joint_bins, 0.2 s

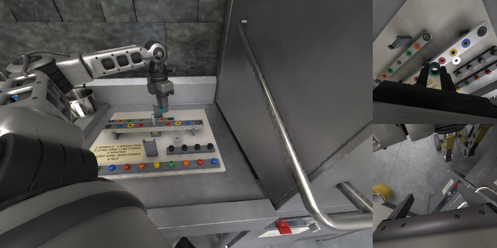R joints 155 76 -102 131 -41 116 -114, 210 -280 297, 0 0 -100, 0 100 0, 110. L joints 124 79 -116 100 -83 96 13, 395 427 145, 1 0 -100, -14 -99 0, 27. Torso joints 303. Base. Head 40 38. Camera 106 56 418, 60 51 -62, 64 -77 0

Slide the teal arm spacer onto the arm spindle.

128 128 128 128 128 128 128 255 136 144 135 139 125 144 99 39 128 128 128 128 128 128
